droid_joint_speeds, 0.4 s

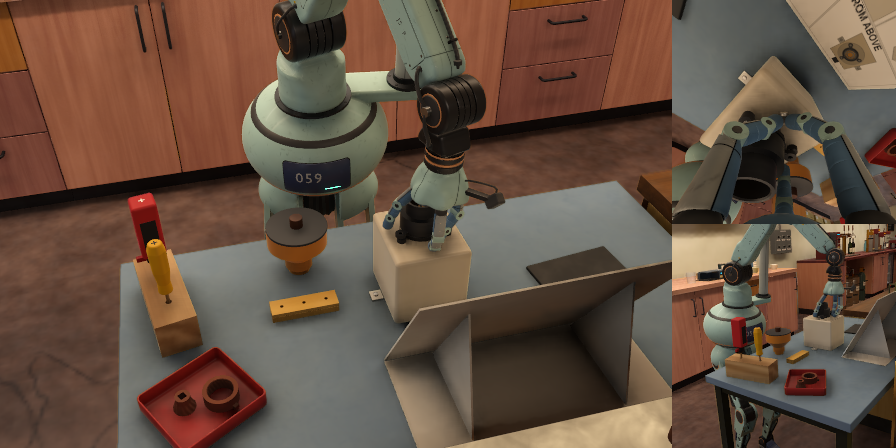R joints -24 26 102 -7 46 92, 430 188 156, -3 -5 -100, 45 -89 3, 52, tips 0 -10 147, 9 5 146, -71 41 147. Torso joints 261. Base. Camera 1325 11 886, -79 2 -61, 4 100 -3

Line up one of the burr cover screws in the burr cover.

[0.00, 0.00, 0.00, 0.00, 0.00, 0.00, 0.62, 0.000, -0.011, 0.000, 0.009, 0.006, 0.001, 0.000, 0.000, 0.000, 0.000, 0.000, 0.000, 0.000]
